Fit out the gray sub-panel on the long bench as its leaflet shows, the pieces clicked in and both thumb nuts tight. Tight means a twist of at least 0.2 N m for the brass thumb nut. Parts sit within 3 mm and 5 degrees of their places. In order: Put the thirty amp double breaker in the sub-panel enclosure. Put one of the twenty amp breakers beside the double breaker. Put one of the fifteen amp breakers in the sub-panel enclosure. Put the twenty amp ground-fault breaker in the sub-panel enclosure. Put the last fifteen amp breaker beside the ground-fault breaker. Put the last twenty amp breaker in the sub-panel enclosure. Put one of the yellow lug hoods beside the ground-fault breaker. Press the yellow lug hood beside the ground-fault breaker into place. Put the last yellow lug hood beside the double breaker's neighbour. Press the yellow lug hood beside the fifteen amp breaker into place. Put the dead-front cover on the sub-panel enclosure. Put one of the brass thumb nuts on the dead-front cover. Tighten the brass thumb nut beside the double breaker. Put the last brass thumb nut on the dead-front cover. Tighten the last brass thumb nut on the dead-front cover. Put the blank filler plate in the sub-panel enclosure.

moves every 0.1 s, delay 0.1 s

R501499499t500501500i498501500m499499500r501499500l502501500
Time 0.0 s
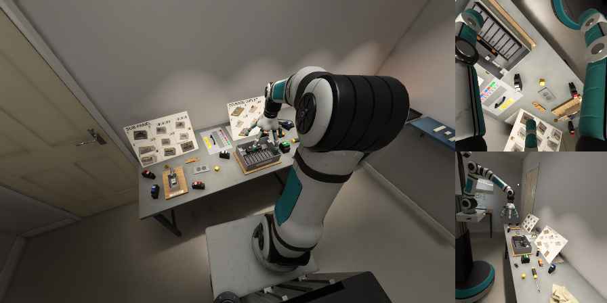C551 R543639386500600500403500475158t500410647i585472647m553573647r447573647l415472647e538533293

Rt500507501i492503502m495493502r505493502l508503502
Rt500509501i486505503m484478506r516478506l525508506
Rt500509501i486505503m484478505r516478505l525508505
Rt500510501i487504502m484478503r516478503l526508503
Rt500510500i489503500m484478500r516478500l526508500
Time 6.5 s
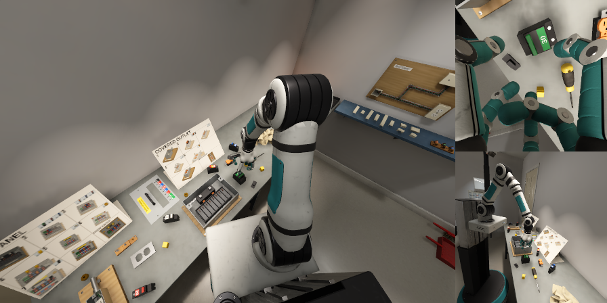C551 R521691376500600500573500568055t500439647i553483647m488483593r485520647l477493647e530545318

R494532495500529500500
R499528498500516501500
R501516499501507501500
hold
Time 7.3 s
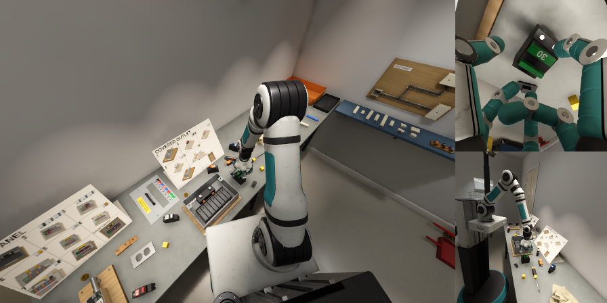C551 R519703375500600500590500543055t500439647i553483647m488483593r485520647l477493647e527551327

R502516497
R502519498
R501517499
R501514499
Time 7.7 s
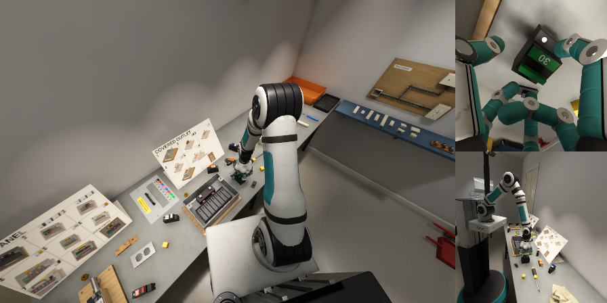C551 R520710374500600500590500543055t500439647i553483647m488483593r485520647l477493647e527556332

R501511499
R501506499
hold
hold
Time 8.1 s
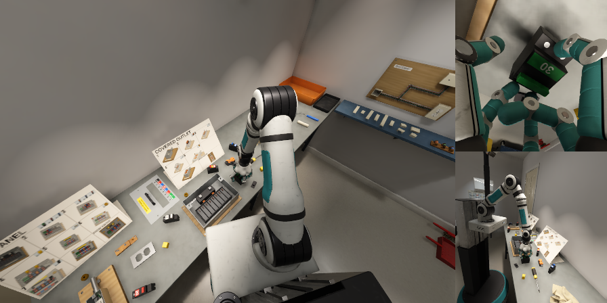C551 R520714374500600500590500543055t500439647i553483647m488483593r485520647l477493647e526558334

Ri491503500r503496500l505502500
hold
Ri492503500r503496500l505501500
Ri492503500r503496500l505501500
Ri492503500r503496500l505501500
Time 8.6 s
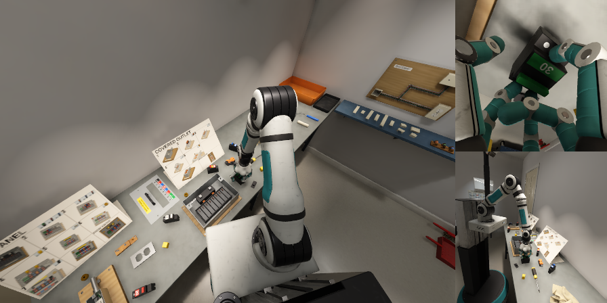C551 R520714374500600500590500543052t500439647i545485647m488483593r488516647l481494647e526558334

Ri492503500r503496500l505502500
Ri492503500r503496500l505502500
Ri491503499r504496500
Ri489504497l505501500
Ri488504497r504496499l507501499
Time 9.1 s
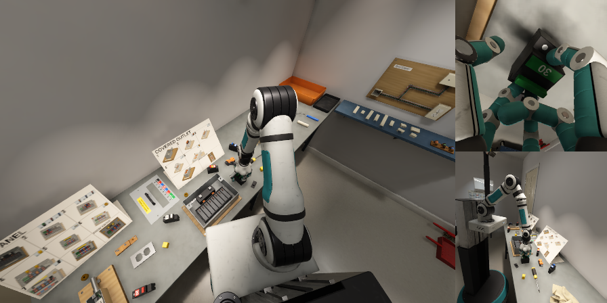C551 R520714374500600500590500543049t500439647i541487648m488483593r490513649l484496649e526558334

Rr505495498
hold
R501498499l506500497
R501487499
R501473499500498500500
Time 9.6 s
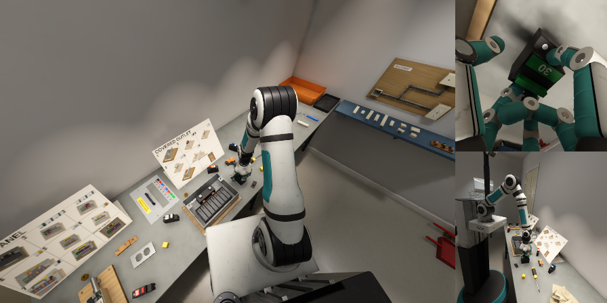C551 R520713374500600500590500543049t500439647i541487648m488483593r490512650l485496650e527556332

R500460500501487500500
R499453498500473500500
R495453494500463500500
R489458488500458500500
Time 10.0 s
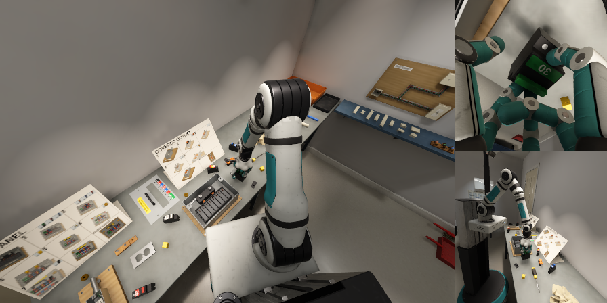C551 R519696374500600500575500566049t500439647i541487648m488483593r490512650l485496650e528545319

R482469482500456500500
R476478477499455500500
R474486475499455500500
R473490474500456500500
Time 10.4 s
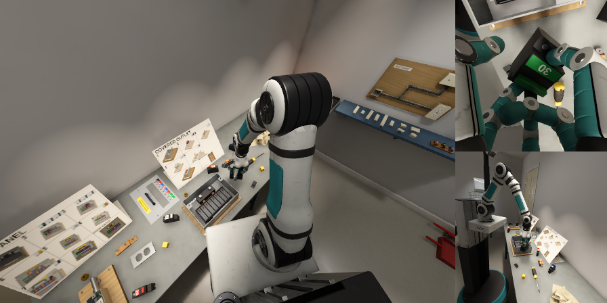C551 R510684366500600500519500598049t500439647i541487648m488483593r490512650l485496650e526539307

R474493474500456501500
R474495474499456501500
R475496475499455500500
R475497475500455500500
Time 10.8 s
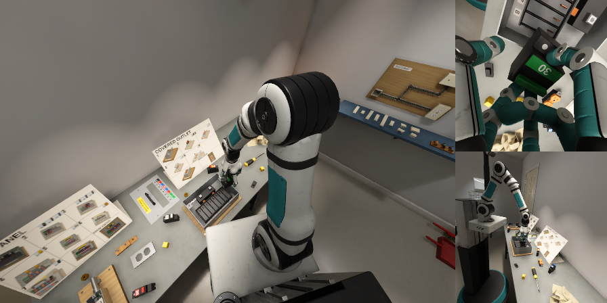C551 R499682355500600500455500589049t500439647i541487648m488483593r490512650l485496650e523536300

R474497474500456501500
R474497473499456501500
R473497473499455501500
R472498472500455500500
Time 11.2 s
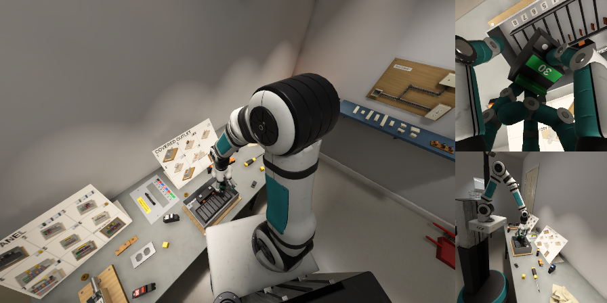C551 R487681344500600500410500543049t500439647i541487648m488483593r490512650l485496650e520535294

R470499471500456500500
R469499470499457501500
R470499470499461501500
R472500472500468501500
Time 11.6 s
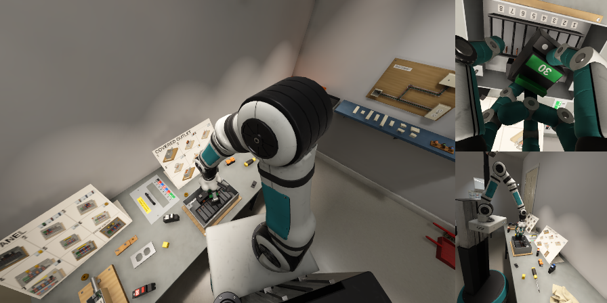C551 R474681331500600500402500479049t500439647i541487648m488483593r490512650l485496650e516535290

R475502476500479501500
R481504481499488500500
R490502489499495500500
R498500496
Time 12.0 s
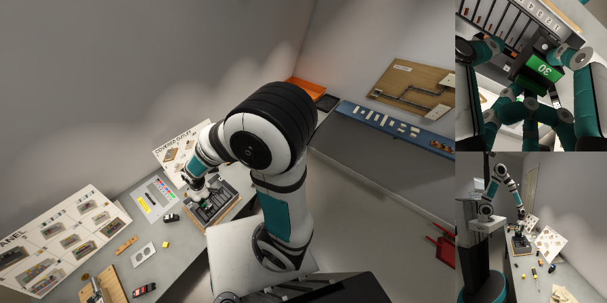C551 R464683322501600500412501452049t500439647i541487648m488483593r490512650l485496650e511536289

hold
hold
hold
hold
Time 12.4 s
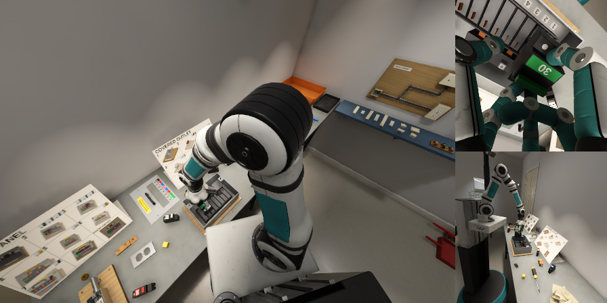C551 R464683322500600500412500452049t500439647i541487648m488483593r490512650l485496650e511536289

R500508500500500501500
R498518501
R498523500500500502500
R498523500
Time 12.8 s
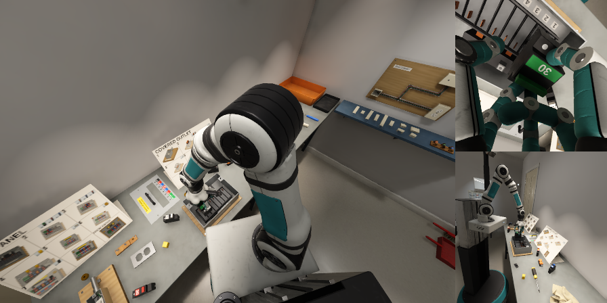C551 R463688322499600500412499452049t500439647i541487648m488483593r490512650l485496650e506539293

R500521499500500502500
R500517499
R500513499
R500509499
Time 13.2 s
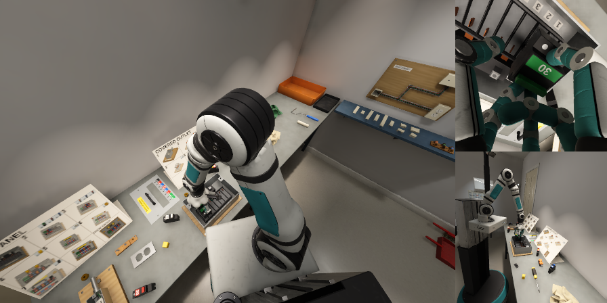C551 R463697322497600500412497452049t500439647i541487648m488483593r490512650l485496650e500543297

R500507498
R501505499
R501506499
R501506499
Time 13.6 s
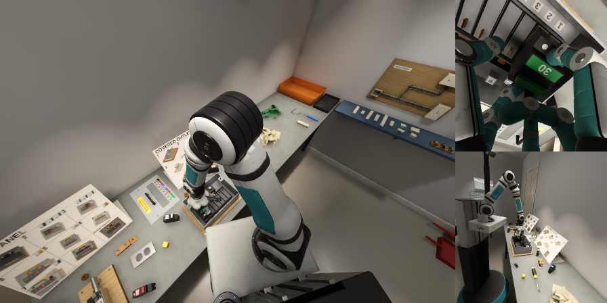C551 R462701321497600500412497452049t500439647i541487648m488483593r490512650l485496650e497545299

R501503500
hold
hold
R501505499
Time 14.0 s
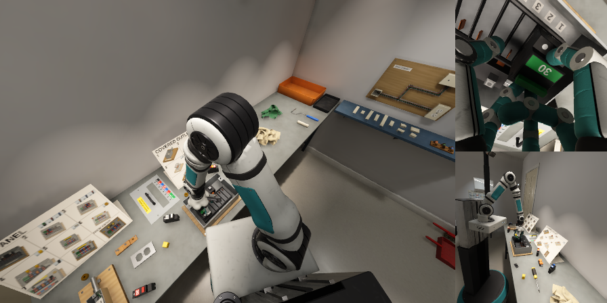C551 R462702321497600500412497453049t500439647i541487648m488483593r490512650l485496650e496545299

R501509499
R501514499
R502519499i491503499
R502519499r502498499l503501499
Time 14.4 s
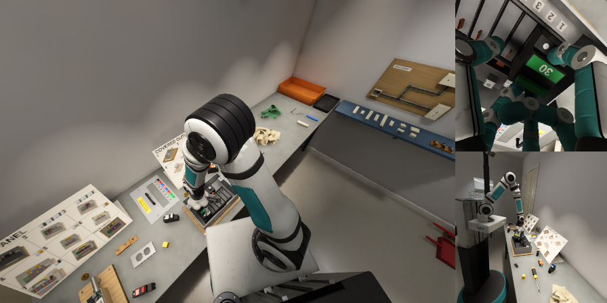C551 R461704322497600500412497452047t500439647i543486647m488483593r492511648l488495648e494547301

hold
hold
R504510498
R504502498i493502500l501501500
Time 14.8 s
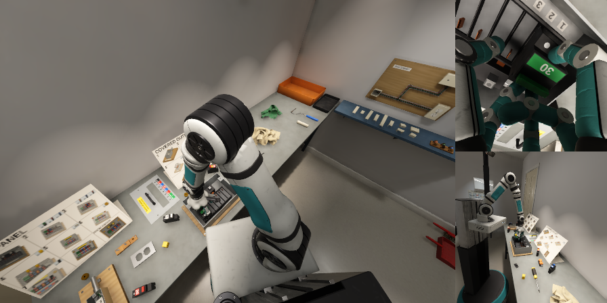C551 R461703322498600500412498452047t500439647i543486647m488483593r492511648l487495648e495546300

R503498498
R502496499
R502496499
hold
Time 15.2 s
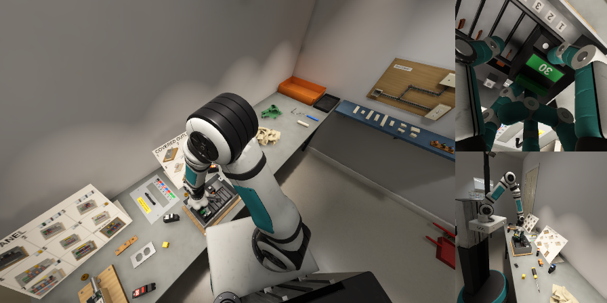C551 R462702321497600500412497453048t500439647i543486648m488483593r491511649l486496649e497545299

hold
Ri509497500r497504500l495498500
Ri510497500
Ri511496500r497505500l495498500
Ri506498500r497505500l495498500
